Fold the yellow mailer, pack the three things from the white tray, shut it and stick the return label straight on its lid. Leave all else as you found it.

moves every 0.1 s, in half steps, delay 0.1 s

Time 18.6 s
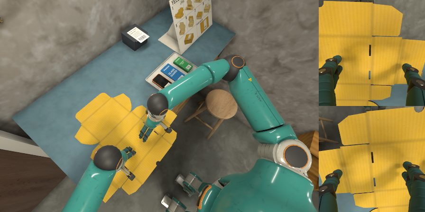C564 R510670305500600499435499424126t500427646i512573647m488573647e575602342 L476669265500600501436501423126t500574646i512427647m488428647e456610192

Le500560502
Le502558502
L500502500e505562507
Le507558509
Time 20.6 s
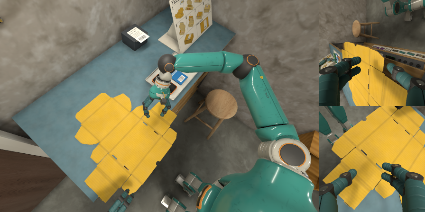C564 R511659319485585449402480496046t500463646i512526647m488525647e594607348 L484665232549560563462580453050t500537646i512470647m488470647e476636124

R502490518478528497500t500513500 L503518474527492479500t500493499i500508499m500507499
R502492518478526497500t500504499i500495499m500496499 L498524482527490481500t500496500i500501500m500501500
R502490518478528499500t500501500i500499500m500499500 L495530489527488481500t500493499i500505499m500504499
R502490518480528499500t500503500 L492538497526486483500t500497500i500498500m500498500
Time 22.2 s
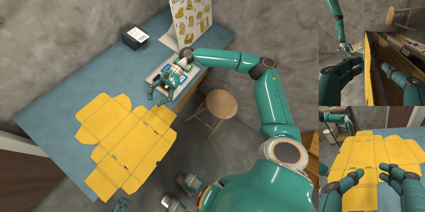C564 R511652330448556435422500563030t500475646i512523647m488523647e613610350 L482678229544515588493599487039t500529645i512473646m488472646e501666118

R497510508485510490500 L525498538t500496500m500504500
R495512509481514488500e496524501 L530498546t500496500m500504500
R495510509481514488500e502532500 L531498544t500496500i500505500m500504500
R497512508481514488500e502532500 L531498542t500496500i500505500m500504500
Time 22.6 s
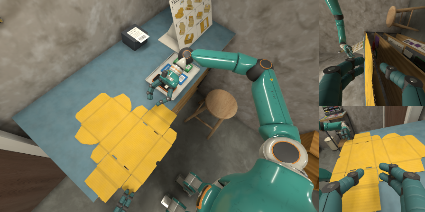C564 R510654332447552433429515568030t500475646i512523647m488523647e613614350 L488678238544515588493599487030t500524645i512478646m488477646e500669122

R495510507481514490500e500528500 L531498540t500496500m500504500
R495510507479514489500e498526500 L533500541t500496500i500505500m500504500
R495510507479514487500e498526500 L531500538t500496500i500505500m500504500
R497512508481514488500e502528498 L519500525t500496500m500504500
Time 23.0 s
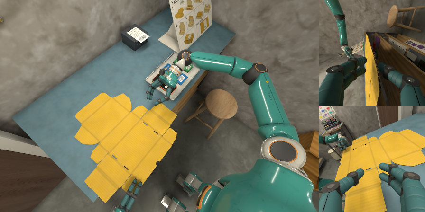C564 R509656333444547432438532572030t500475646i512523647m488523647e612620350 L495678247544515588493599487020t500519645i512483646m488481646e497671126

R497512508481514488500e500528498 Lt500496500i500505500m500504500
R495510509481514488500e498524498 Lt500496500i500505500m500504500
R495512507481514488500e498528498 Lt500496500i500505500m500504500
R497510508481514490500e500528498 Lt500496500i500505500m500504500
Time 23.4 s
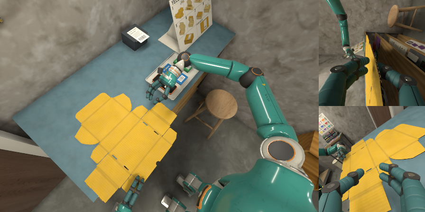C564 R508658335441543431450547573030t500475646i512523647m488523647e612626349 L496678248544515588493599487010t500515645i512489647m488486646e497672127

R497510508481514490500e502528496 L500500500500498502500t500496500i500505500m500504500
R495510507481514488500e501528496 L500504500503498504500t500496500i500505500m500504500
R495510507481512488500e499526496 L500510500509500509500t500496500i500505500m500504500
R497510508481512488500e501526494 L498516502514500518500t500501500i500501500m500504500
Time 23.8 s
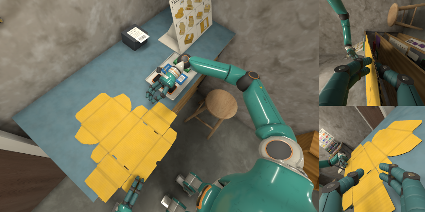C564 R507660337438538432462561569030t500475646i512523647m488523647e613632348 L496679248543514589490599490003t500511646i512492647m488490646e499673127

R497510508481514488500e503526494 L498520502517500522500m500504500
R497508506485512490500e505522495 L498520502516500520500m500504500
R498508504489508495500 L498518502514500518500t500495498i500505498m500502499
R498504504491506495500 L498514502512500518500t500486494i500512495m500508496
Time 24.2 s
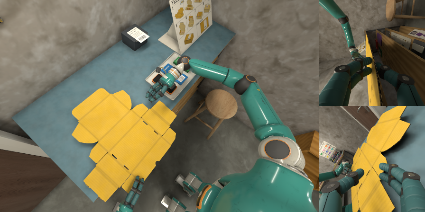C564 R506662338435535433473572564030t500475646i512523647m488523647e613637347 L495683248541509591474597502002t500512645i512493647m488494646e505678129

R497506506489508493500e501514496 L498516502512500516500t500478489i500518491m500514492
R495506505487510492500 L496518503516500520500t500477488i500520490m500516492
R497510506483512490500e503524492 L493520505517500522500m500515492
R497510508481514488500e503522494 L495516505514500520500t500479488
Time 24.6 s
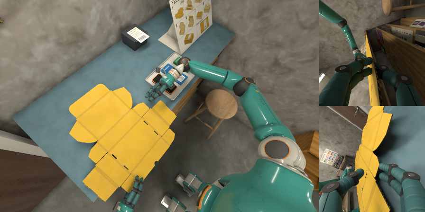C564 R506663339432533434482579558030t500475646i512523647m488523647e613640346 L494687249540505591461591512000t500509645i512494647m488495645e510683132

R497512508481514488500e504512497 L498512504510500513500
R498506504489508493500 L498506502505500507500
hold
hold
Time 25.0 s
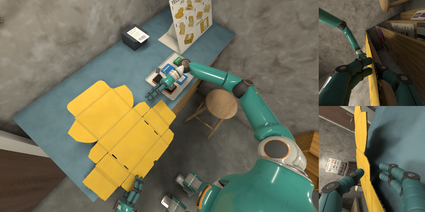C564 R505665340430531436491585552030t500475646i512523647m488523647e614642346 L494688249540503591455588517000t500509645i512494647m488495645e512685134

R486500482t500505500i500496500m500495500
R471502462i500495500
R466502453t500505500i500495500m500494500
R467502456t500505500i500495500m500494500
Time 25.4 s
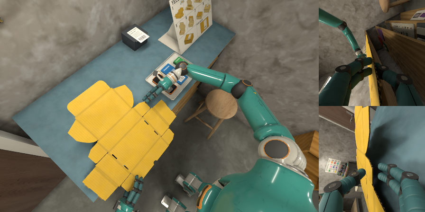C564 R500665334430531436490585552022t500480646i512519647m488518647e612643345 L494688249540503591455588516000t500509645i512494647m488495645e511685134

R467502456t500505500i500495500m500494500
R465504457t500505500i500495500m500494500
R465504457t500505500i500495500m500494500
R469502460t500505500i500495500m500494500e478502499
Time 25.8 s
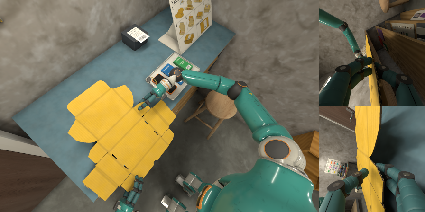C564 R492666324430531436490585552010t500486646i512514647m488512647e607645345 L494688249540503591455588516000t500509645i512494647m488495645e511684134

R481500475t500505500i500495500m500494500e488498500
Rt500505500i500494500m500494500e496498499
Rt500505500i500494500m500499500
R500502500t500501500i500497500m500497499
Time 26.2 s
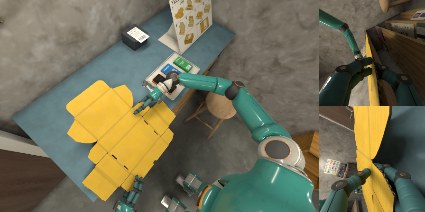C564 R490665321429531436490585552001t500490646i512509647m488508648e605645345 L494688249540504591455588516000t500509645i512494647m488495645e511684134

R500504500502498502500t500509495i500493496m500491495 L502494498492500487500i500520489m500514493
R498506500505496505500t500518490i500487493m500484492 L504484497483500474500
R498506502507496507500t500524486i500482490m500480490 L504480497480500469500e468474480
R498504502509496507500t500522487 L504482497480502469500
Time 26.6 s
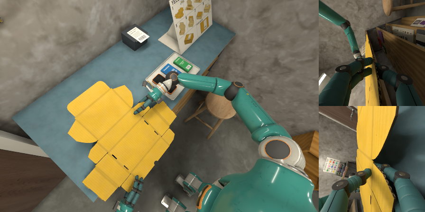C564 R490667321430531436486583554000t500492645i512508647m488506646e604646344 L494685249541506591470595507000t500509645i512495646m488495645e508681131

R498506502509496507500i500481490 L504482497480502469500
R498504502509494507500m500483491 L502480496480500469500
R500506502509494505500i500480490 L502480498480500467500i500518491
R500504502511492505500 L502480498480500467500
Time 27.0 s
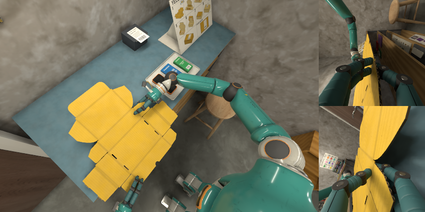C564 R489668322431532435480578559000t500492645i512509647m488504646e603647344 L495681248544509589493600493000t500509645i512496646m488494645e501676128

R500504500511492505500 L500482500480500469500
R500504500511492505500 L498482500480500469500e467470494
R500504500511492507500i500478489m500485492 L498480502480500467500e464468495
R500504498513492510500 L498482504480500467500i500515492m500517492
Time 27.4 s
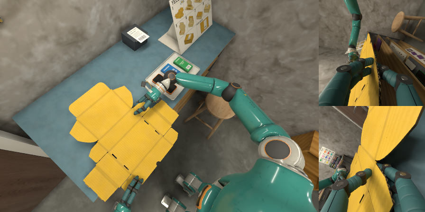C564 R489669322433534434474573564000t500492645i512511647m488504646e601647344 L495677248546512588517596478000t500509645i512497645m488493646e495670127

R501504496513492510500 L496482503480498467500
R503504494513492512500t500521488i500476488m500486493 L494482503480498467500
R503504494513490512500 L493484505480498469500
R503504494513490512500 L493484507480498469500
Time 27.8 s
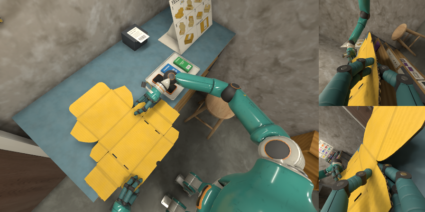C564 R490670322434535434465564568000t500493644i512511647m488504646e601648343 L494674249548513586539585465000t500510645i512498645m488492646e489664127

R503502492510490513500 L493484507478498467500
R505502491510490517500 L491484509478498467500t500478487i500513493m500519490e467466506
R507502491507488521500 L491488509478498469500
R507502491507486523500 L489488511476498471500
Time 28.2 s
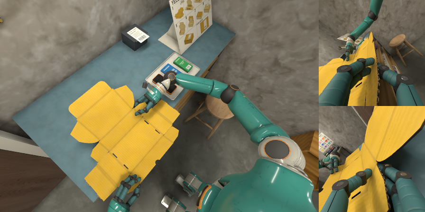C564 R490670322434531432454555570000t500493644i512511647m488504646e602651342 L493670250551515585558567453000t500510645i512498645m488492646e483658128

R507502489507484523500 L489490511476500471500
R507500489509484525500 L489490511476500471500
R508500487511484528500 L489492511477498471500
R510498485514482530500e495512493 L489494511477498471500
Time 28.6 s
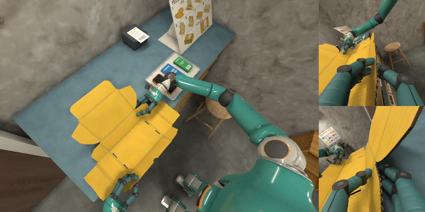C564 R492670321436523427438540568000t500493644i512510646m488504646e601656339 L491668251555518582570544443000t500510644i512498645m488493646e477652131

R512496485516480530500 L487496510476500471500
R512496487519482529500 L486496512477500471500
R512498485521486529500 L486498512477500471500
R512498483523492529500 L488498513477500471500
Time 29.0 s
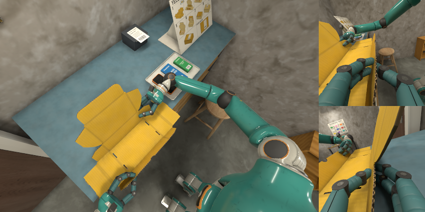C564 R495669318439520423425516564000t500492645i512509646m488504646e601658338 L488667253559520578576517438000t500509644i512498645m488493646e473649135

R512500483523496529500 L488498513477500473500
R514500486524496529500 L488500513477500473500e489502523
R514502484524498529500 L486502512477500473500
R512502483524498529500 L486504512479500475500
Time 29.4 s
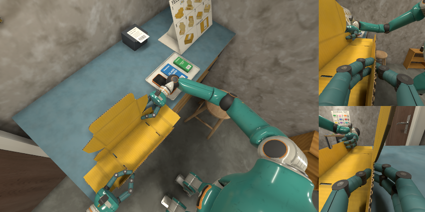C564 R497668316436519426423488563000t500492645i512509646m488504646e606661337 L486667255564520575577490437000t500509644i512497645m488493645e470649140

R512506485525498527500 L488504513479500477500e491506525
R512506485527500526500 L488504515478500479500e493512525
R512506485529502524500 L488504515476500481500e489504527
R512506485531502524500 L490504513474502481500
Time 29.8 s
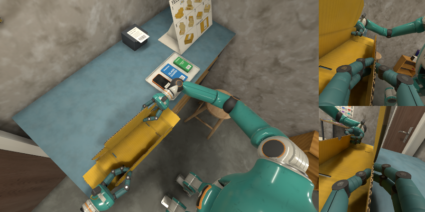C564 R500670314432520430429461558000t500492645i512508645m488504646e612664335 L483668257567521571573467441000t500509644i512497646m488493645e468650145

R512504485531502522500 L491502511472504482500
R510506485532504520500e530498500 L493502511470504482500
R508506487532506518500i500480491 L495504509468504482500
R507506489534506518500 L497502510468506484500
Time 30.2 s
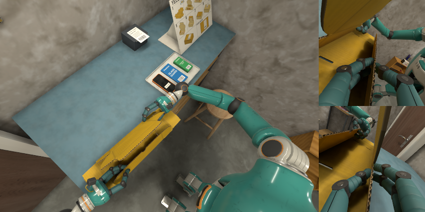C564 R502670312426524437438438549000t500492645i512508645m488504646e618665334 L481668259572526564566445448000t500509644i512497645m488492646e464646151

R505506489534508518500 L497502510468508484500
R503506490530508516500 L497502508470508486500t500479489i500513494m500520490
R503504494521506511500 L501502504479506491500
L504500502
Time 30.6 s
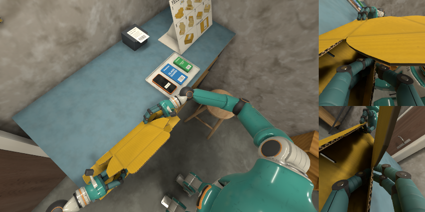C564 R503671311420527447449423538000t500492645i512508645m488504646e623665333 L480669260578530555557430458000t500509644i512497645m488491647e461644158

R498502498
Li500512494m500522488
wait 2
R496500501489496493500 L504500501513498506500
R496498503476492485500 L504500499527494511500
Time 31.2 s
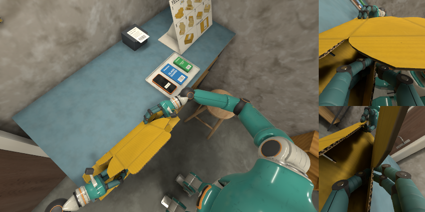C564 R503671311420527446448423538000t500492645i512508645m488504646e623665334 L481669260578530555558430457000t500509644i512497645m488491646e462644157

R493496505470492482500 L507502495530494516500
R491496505470494482500 L507500495530494518500e514510468
R491496507470494480500 L509500495530496518500
R491496507468494480500 L509498495530496518500
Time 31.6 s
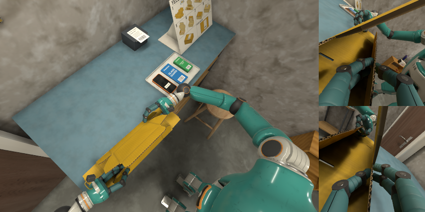C564 R502670312427524436437441550000t500492645i512508646m488504646e616664335 L481668259571526566568449447000t500509644i512497646m488493646e465647150

R489496507468494480500 L509498493528496518500
R487496506471496478500 L509498493526498517500
R487496506473498476500 L511498491524498517500
R487494508473498474500t500517491i500485493m500489495 L513496492522500519500t500484492i500511495m500514493
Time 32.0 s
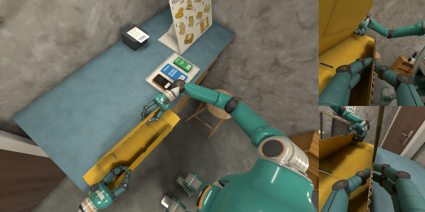C564 R500670314432520429428464559000t500492645i512508646m488504646e610663335 L483668257566521572574470440000t500509644i512496646m488494645e469651144

R487494508473498472500t500506497i500495498m500496498 L513496492522500521500t500494498i500504499m500505498
R487496508475500473500t500499500i500501500m500501500e474480511 L513496492521500523500t500501500i500499500m500499500e511502479
R487498508477500473500t500498500i500502500m500502500 L513498490521500525500t500502500i500498500m500498500
R487498508477500473500t500497500i500503500m500503500 L511500491521500525500t500503499i500497499m500496500
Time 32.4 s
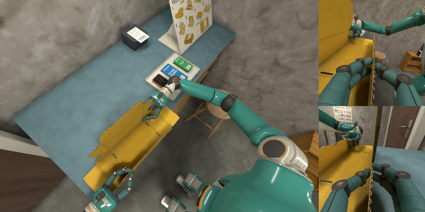C564 R497669316437519425423491563000t500490645i512509646m488506646e604660338 L486667255563520575578494437000t500511645i512495647m488492646e472652139

R487500508477500473500t500496500i500504500m500504500 L511502491521500525500t500503500i500496500m500496500
R489502509477502471500t500491500i500510500m500512500 L513502492521500527500t500509500i500489500m500491500
R491502509479508471500t500493500m500510500 L513502492521500527500t500509501m500493501
R495504511485512474500i500506500 L507502489521500525500t500506501i500492500m500494501
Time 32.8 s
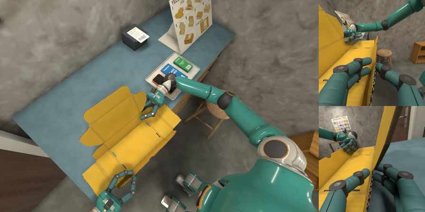C564 R494669318440519422424519563013t500484645i512516646m488513646e600657338 L488667253558520579576519438012t500517645i512488646m488486646e476655135

R513502528490510483500i500501500 L491502475514500516500t500500501
R532500546i500499500 L473502458505500507500
R541500556498502498500 L464502451502500502500e512482469
R542500554 L462500451502502502500
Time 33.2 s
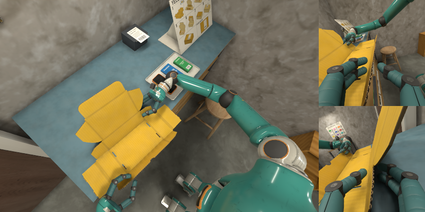C564 R499669325438521424431530565020t500481645i512519646m488518646e604655340 L485668246556519580574532441020t500519646i512483646m488483646e480654129

R544498550502500498500e527480511 L462500451502502502500
R546498538508498501500 L461500455500500500500
R547492510518494504500 L452498480491498493500
R547486480527490508500 L444496509479498487500
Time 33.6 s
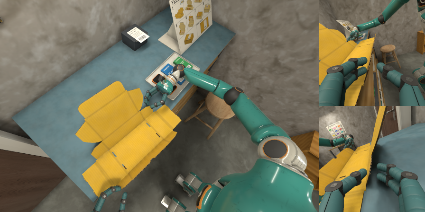C564 R508669334438524425430528566020t500481645i512518646m488518646e611651342 L476668236556520580574533441019t500519646i512483646m488482647e480651126

R544486467533490510500 L442494527474500483500
R539486461533488508500 L444494531472500482500
R523486446531488498500 L445494533472498482500
R505486432528488487500 L448494532474498483500
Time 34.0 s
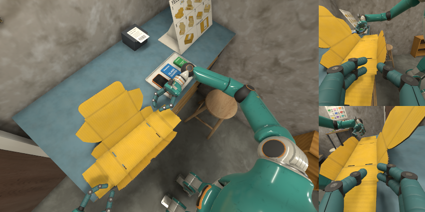C564 R517666327443538428424508564020t500481645i512518646m488518646e622646344 L464666242559527576577511437019t500519646i512483646m488482647e471647137

R481492425521492476500e472458517 L467498520485498490500
R461496423514496470500e439466516
R456496422510496467500e418474512
R455498424509494465500 L500498498500500500500
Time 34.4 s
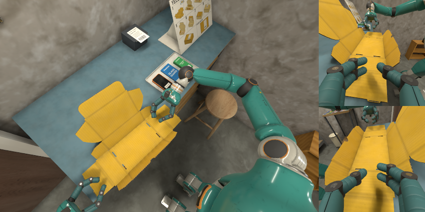C564 R513665310456558432422514562020t500481645i512518646m488518646e610638347 L459666245560530574578500437019t500519646i512483646m488482647e468646142

R458498434509494465500
R459500440509494465500
R461500445508492467500
R466500449508492469500
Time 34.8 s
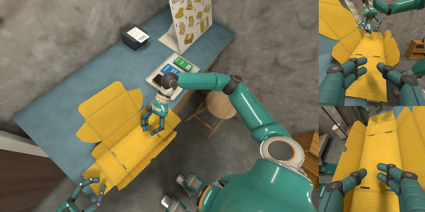C564 R504665296477571434425530559020t500481645i512518646m488518646e588634345 L459666245560530574577500437019t500519646i512483646m488482647e468646142

R480500469505496480500
R493500489
hold
hold
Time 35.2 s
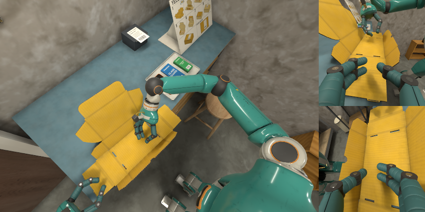C564 R500665291487575436428537558020t500481645i512518646m488518646e580633343 L459666245560530574577500437019t500519646i512483646m488482647e468646142

Lt500501500i500499500m500499500
Lt500513503i500487503m500487503
Lt500543502i500461503m500461503
Lt500567491i500433493m500434493
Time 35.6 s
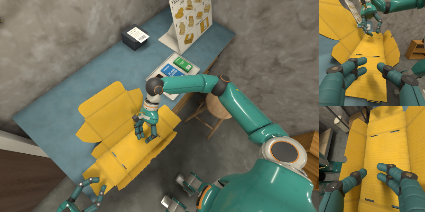C564 R500665291487575436428537558020t500481645i512518646m488518646e580633343 L459666245560530574577500437031t500525647i512477648m488476648e468646142

Lt500565482i500432483m500430481
Lt500546478i500451480
Lt500524483i500473483m500473483
Lt500511491
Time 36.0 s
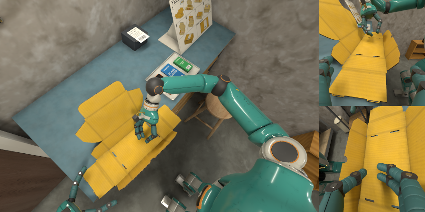C564 R500665291487575436428537558020t500481645i512518646m488518646e580633343 L459666245560530574577500437126t500595632i512405635m488405634e468646142

hold
hold
R498518498500512500500 L494516519500514500500
R497534494500524500500 L487530537500528498500t500500499
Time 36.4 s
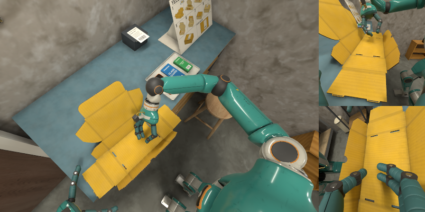C564 R500665291486575436428537559020t500481645i512518646m488518646e581634343 L458666245561530573577500436126t500602626i512398628m488398629e467647146

R495536495500518500500 L490534549502534498500
R494528497 L498530548502530498500
R496524498 L517518544500520500500e489504571
R498522498 L531506538e498500528
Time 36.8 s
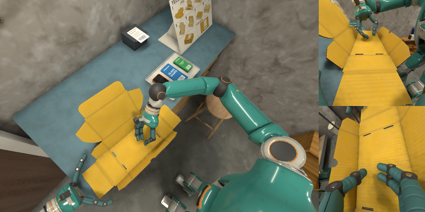C564 R499673290480575437435537566019t500481645i512518646m488517646e583637343 L458673255577527558560500420126t500602626i512397628m488398629e463651167

R502516498m500502501 L531500522500496502500
R504514497500500498500m500504502 L526502503500488500500
Rm500506503 L520502501500482500500
Rm500508504 L517500508500480500500t500496504i500501501m500505503
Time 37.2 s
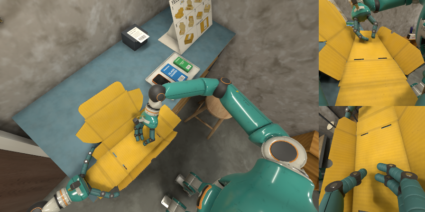C564 R499674290479575438435536566017t500481645i512518646m488512644e584637343 L464673259574528561564501423126t500602626i512397628m488398629e464653162

Rm500510504 L511498507498486498500t500488511m500513509
Rm500511505 L504498502i500501501m500513509
Rm500512505 L500498502t500500499m500512508
Rm500513505 L500496502500500500500t500506494m500509505
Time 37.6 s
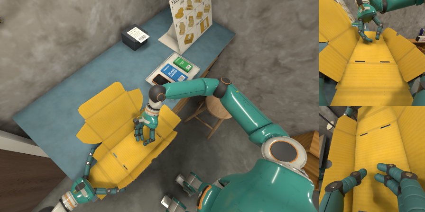C564 R499673290479576438435536567017t500481645i512518646m488513644e584637343 L465673260569528567570500428126t500593634i512396627m488409636e465653159

R502512498m500514505 L500496502m500512507
Rm500515505 L498494502t500496503i500503503m500504502
Rm500516505 L496494501t500492506i500504503m500503501
Rm500517505 L496494501i500504503m500501500
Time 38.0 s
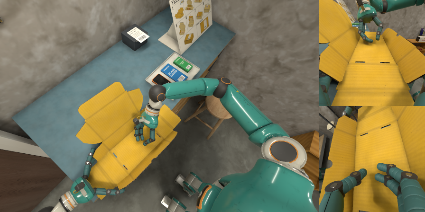C564 R499673290479576438435536566017t500481645i512518646m488513645e584637343 L465672261569528567570500428126t500597630i512398629m488418642e465653159

Rm500518506 L498494502i500504503m500504502
Rm500519506 L498494500m500505503
Rm500520506 L498494500t500497502i500503502m500506503
Rm500521506 L498496502t500497502i500503502m500506502
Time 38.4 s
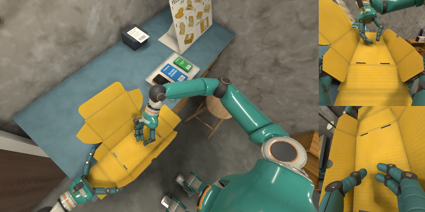C564 R499673290479575438435536566018t500481645i512518646m488514645e584637343 L465671260569528567570500428126t500591634i512402632m488421643e465652159

Rm500522505 L498494502t500496503i500504503m500505502
Rm500522505 L498494502t500492505i500508504m500508503
Rm500523505 L496494501t500492505i500508504m500508503
Rm500524505 L496496501t500492505i500508504m500509504
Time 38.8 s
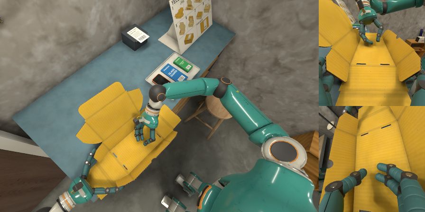C564 R499673290479575438435536566018t500481645i512518646m488514645e584637343 L465669261569528567570500428126t500587637i512408636m488427645e465652159

Rm500525505 L498496502t500490506i500509504m500511505
L498496502t500490505i500508504m500511504
Rm500526506 L498494502t500490505i500508504m500511504
L498496502t500491504i500507503m500511503
